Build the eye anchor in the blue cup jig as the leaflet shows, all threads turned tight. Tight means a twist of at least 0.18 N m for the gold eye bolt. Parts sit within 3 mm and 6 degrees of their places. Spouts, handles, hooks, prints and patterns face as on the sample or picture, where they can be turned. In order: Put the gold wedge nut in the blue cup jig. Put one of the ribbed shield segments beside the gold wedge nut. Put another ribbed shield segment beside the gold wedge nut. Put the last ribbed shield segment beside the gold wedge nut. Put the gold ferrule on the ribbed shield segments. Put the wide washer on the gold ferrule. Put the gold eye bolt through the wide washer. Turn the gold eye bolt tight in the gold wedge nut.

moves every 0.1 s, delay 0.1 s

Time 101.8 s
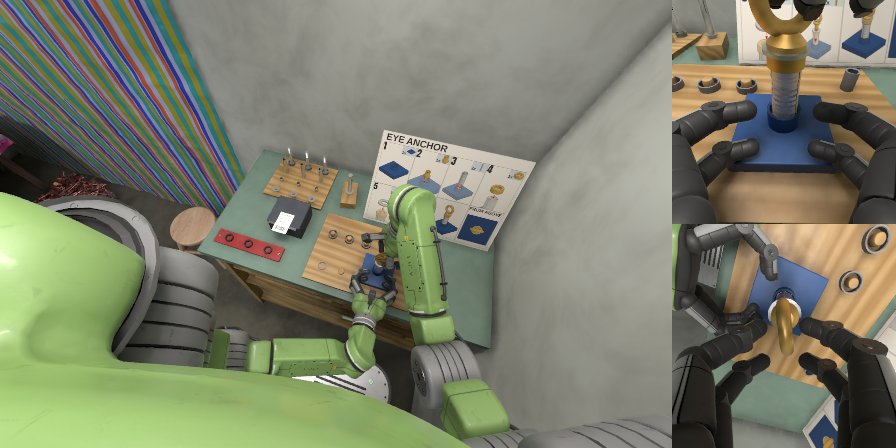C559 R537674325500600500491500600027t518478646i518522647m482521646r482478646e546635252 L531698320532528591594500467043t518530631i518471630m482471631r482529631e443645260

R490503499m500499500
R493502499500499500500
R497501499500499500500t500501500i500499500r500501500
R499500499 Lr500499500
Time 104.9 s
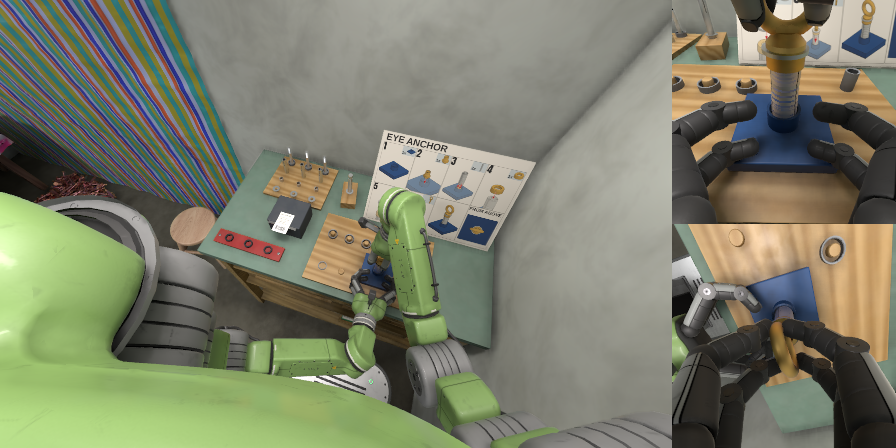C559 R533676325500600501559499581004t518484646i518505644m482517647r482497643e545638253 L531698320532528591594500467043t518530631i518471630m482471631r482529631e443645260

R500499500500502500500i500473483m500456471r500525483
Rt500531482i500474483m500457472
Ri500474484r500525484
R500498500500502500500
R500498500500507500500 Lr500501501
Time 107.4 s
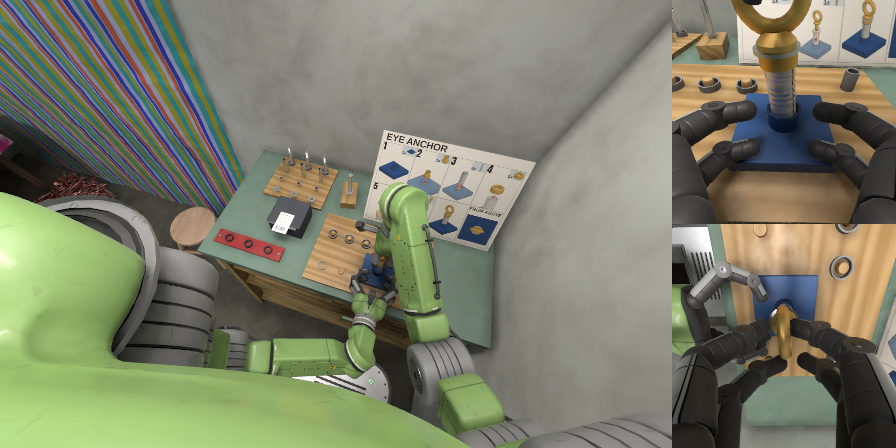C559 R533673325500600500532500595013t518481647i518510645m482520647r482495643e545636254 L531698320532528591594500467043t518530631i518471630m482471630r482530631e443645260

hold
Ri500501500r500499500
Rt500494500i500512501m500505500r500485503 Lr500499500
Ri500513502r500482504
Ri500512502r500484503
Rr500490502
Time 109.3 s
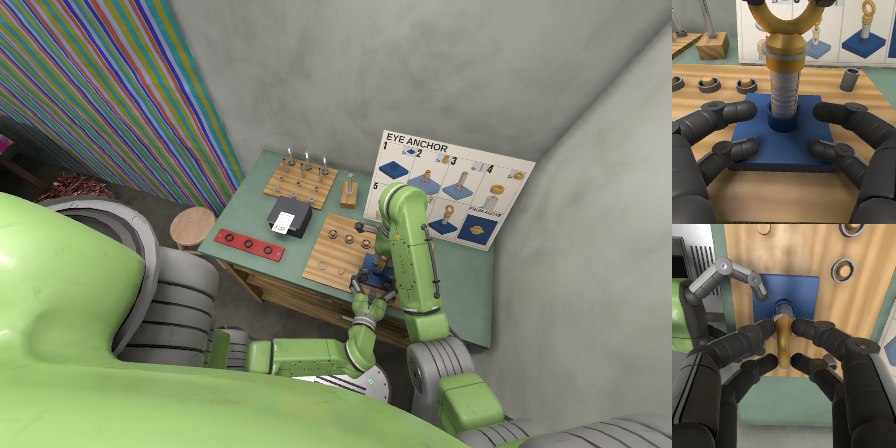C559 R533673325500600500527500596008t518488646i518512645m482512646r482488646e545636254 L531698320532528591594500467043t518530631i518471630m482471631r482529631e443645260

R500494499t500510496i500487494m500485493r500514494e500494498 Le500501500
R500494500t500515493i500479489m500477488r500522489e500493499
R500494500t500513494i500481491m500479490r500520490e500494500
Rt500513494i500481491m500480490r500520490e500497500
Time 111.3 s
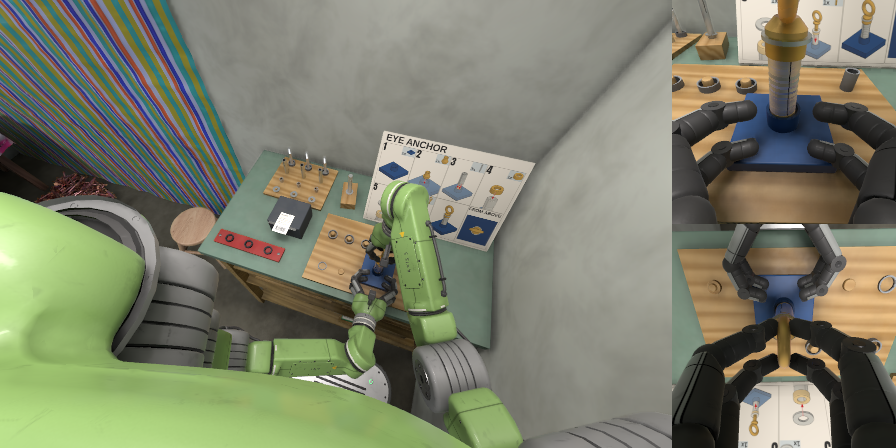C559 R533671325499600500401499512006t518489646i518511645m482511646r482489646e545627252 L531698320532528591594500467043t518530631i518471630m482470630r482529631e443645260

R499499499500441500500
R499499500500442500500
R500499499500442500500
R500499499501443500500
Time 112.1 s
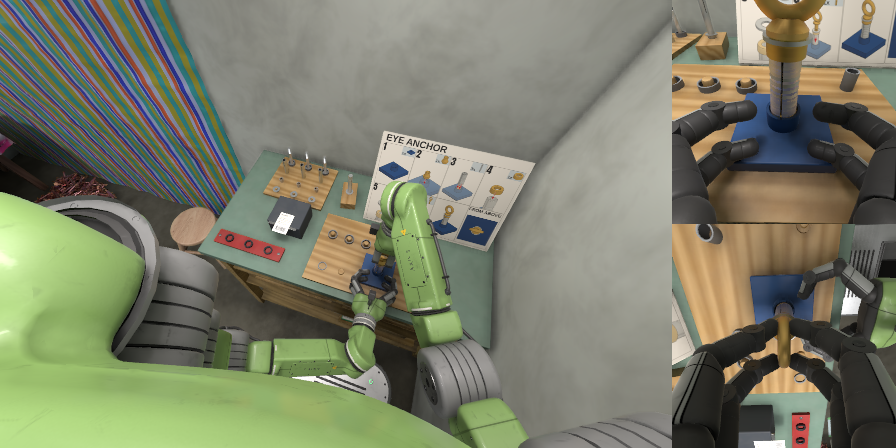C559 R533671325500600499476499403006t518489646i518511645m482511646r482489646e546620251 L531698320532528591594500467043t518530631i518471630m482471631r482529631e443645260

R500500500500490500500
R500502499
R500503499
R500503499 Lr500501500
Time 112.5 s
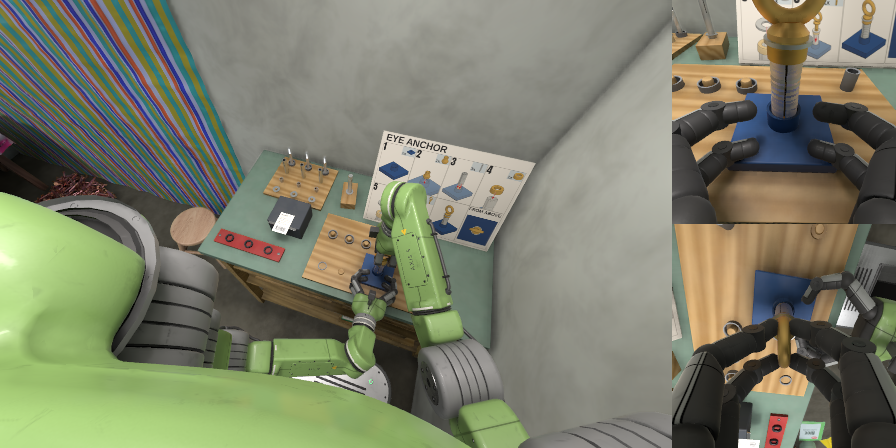C559 R533672325500600499484499401006t518489646i518511645m482511646r482489646e546620250 L531698320532528591594500467043t518530631i518471630m482471631r482529631e443645260

R500502500
R500502500
Rt500514493r500520490
Lm500499501
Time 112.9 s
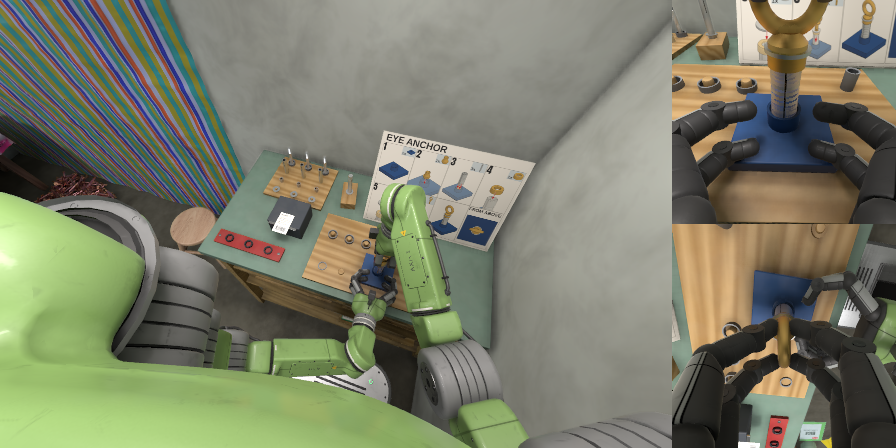C559 R533674325499600499484499401006t518490646i518511645m482511646r482489646e546620250 L531698320532528591594500467043t518530631i518471630m482471631r482530630e443645260

hold
Lr500499500
R500500499t500510495i500485494m500484493r500516493
Rt500503498i500495498m500495498r500505498
Rt500499500i500501500m500501500r500499500
Rt500499500i500501500m500501500r500499500
Rt500499500i500502500m500502500r500498500
Rt500498500i500502500m500502500r500498500
Rt500494500i500506500m500506500r500494500
Rt500488500i500511500m500511500r500489500
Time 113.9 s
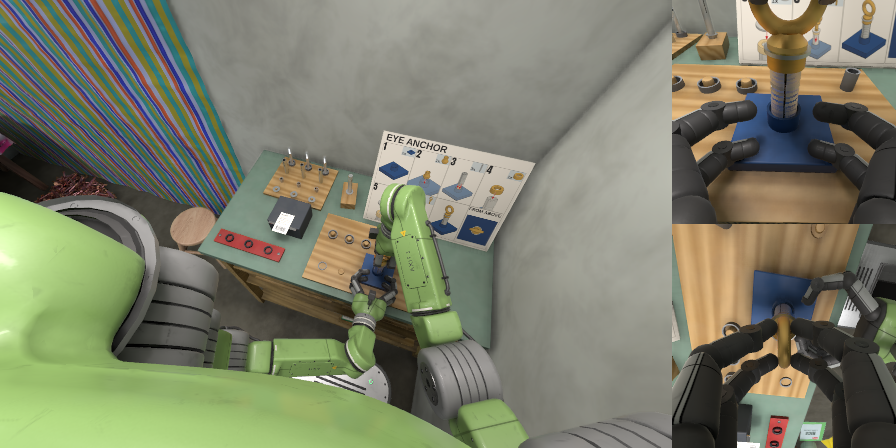C559 R533674325500600499484499401012t518487646i518514646m482514646r482486646e546620251 L531698320532528591594500467043t518530631i518471630m482471631r482529631e443645260

Ri500509501
Rt500493501
Ri500503501r500497501
Rm500502500
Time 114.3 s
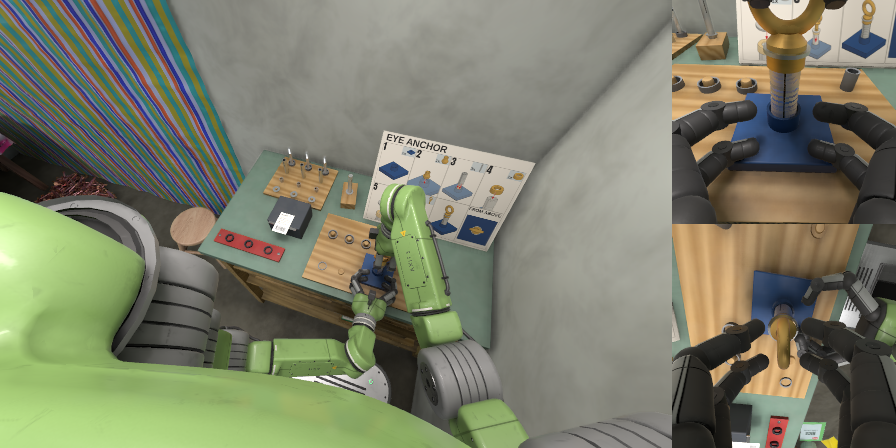C559 R533674325500600499484499401032t518476646i518523646m482523646r482476646e546620251 L531698320532528591594500467043t518530631i518471630m482471631r482529631e443645260

R500498500 L499501500
R500492500 L499496499
R500485499 L498490497
R501478499 L496484487m500499500
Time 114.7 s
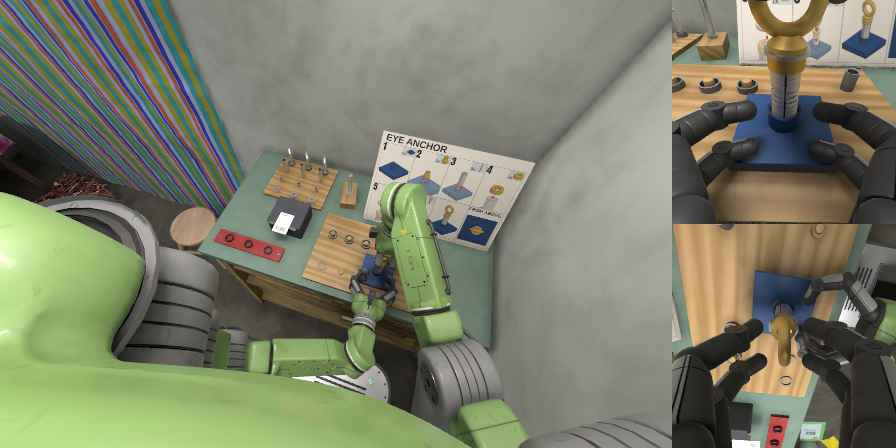C559 R533672325500600499484499401034t518475647i518525647m482525646r482475647e546620251 L531697319532528591594500467043t518530631i518471630m482470631r482529631e442645260

R504475498 L491482476m500500499
R518475494 L484483473
R533478489 L478485478
R545481487e510497490 L468487490
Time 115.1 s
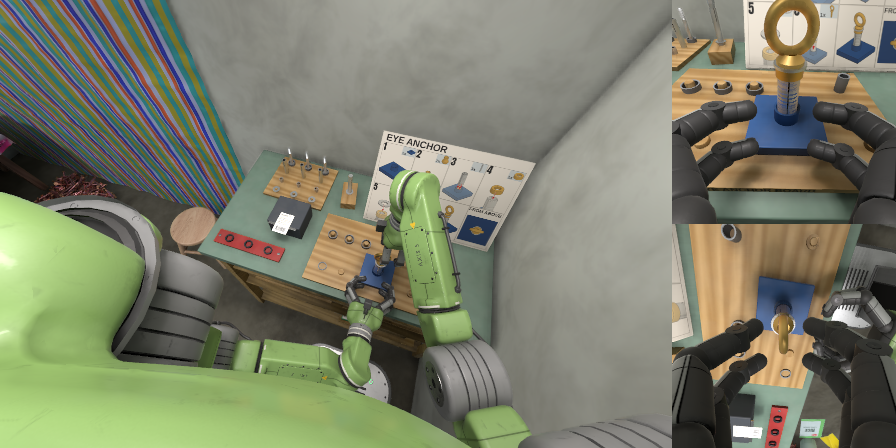C559 R540661323499600500484499401034t518475647i518525647m482525646r482475647e548615249 L525690310532528591594500467043t518530631i518471630m482470631r482529631e435643264

R548485487e510500491 L459488501e479496506
R540490489e508501493 L455488508e458484506
R527494493e505501496 L457488510e459481504
R513497496 L467491508e469484502
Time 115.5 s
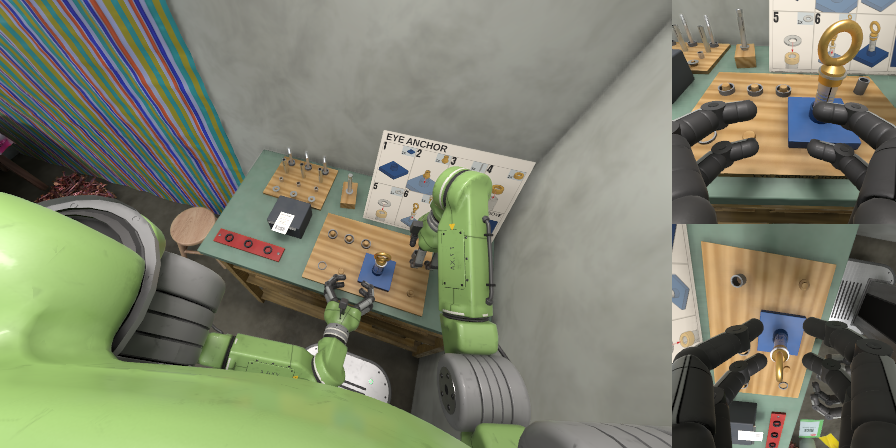C559 R556656319499600500484499401034t518475647i518525647m482525646r482475647e550615246 L507685312532528590594500467043t518530631i518471630m482470631r482529631e418637267

L480495504e483491501
L491497501e493496501
L497499500e498499500
Le501500500
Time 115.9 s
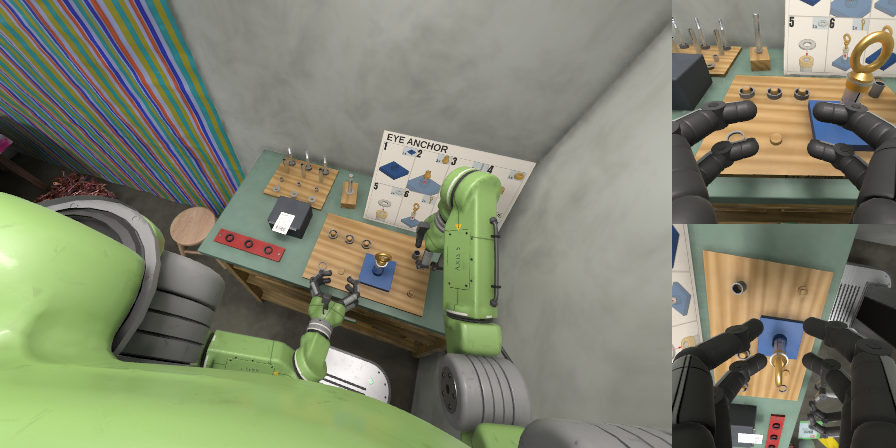C559 R557656319499600499484499401034t518475647i518525647m482525646r482475647e551615246 L502684314532528591594499467043t518530631i518471630m482470631r482529631e414634267

hold
hold
hold
hold
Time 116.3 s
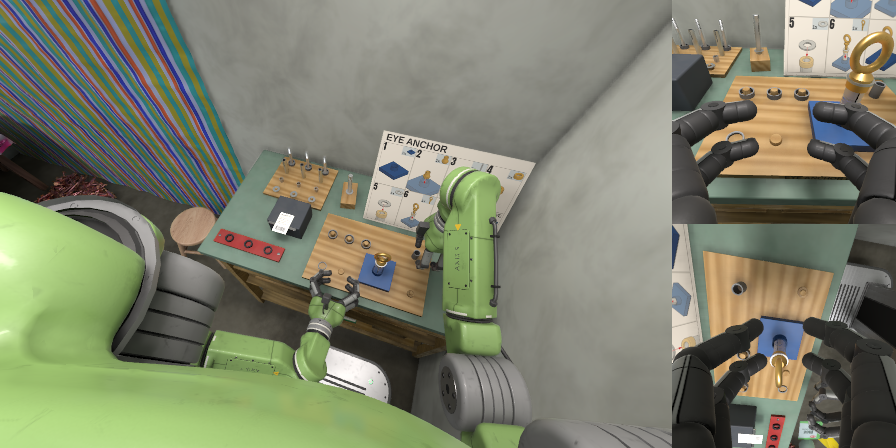C559 R557656319500600499484499401034t518475647i518525647m482525646r482475647e551615246 L502684314532528591594500467043t518530631i518471630m482470631r482529631e413634267

hold
hold
hold
hold
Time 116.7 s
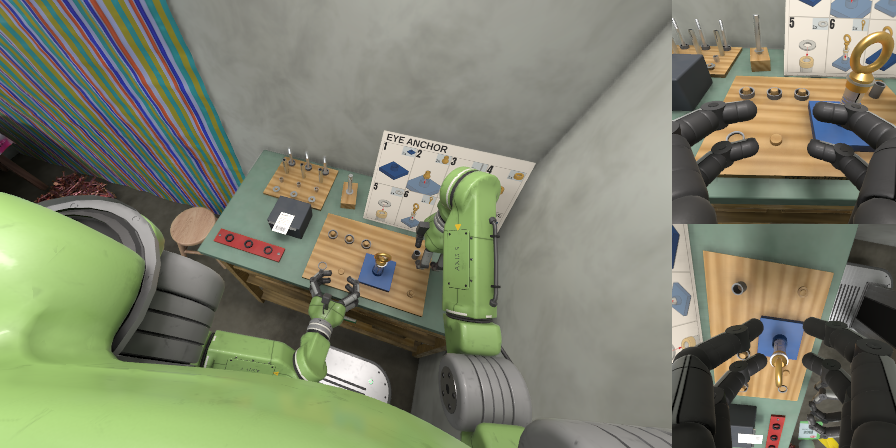C559 R557656319500600499484499401034t518475647i518525647m482525646r482475647e551615246 L502684314532528591594500467043t518530631i518471630m482470631r482529631e413634267

hold
hold
hold
hold
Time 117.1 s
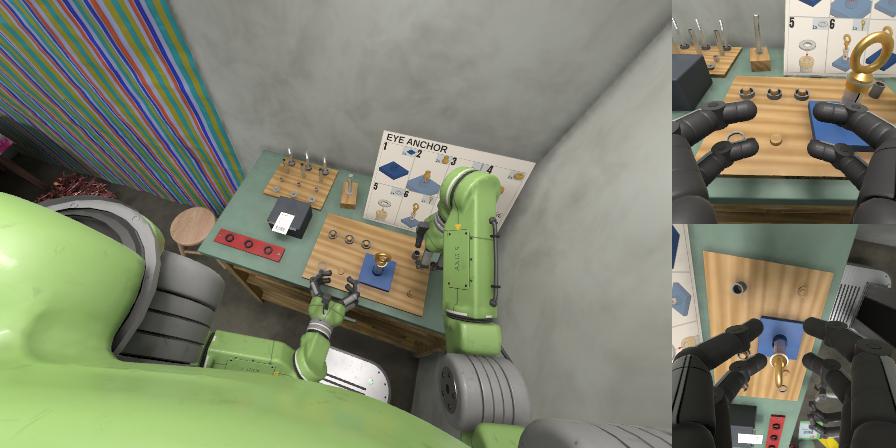C559 R557656319500600499484499401034t518475647i518525647m482525646r482475647e551615246 L502684314532528591594500467043t518530631i518471630m482470631r482529631e413634267

done
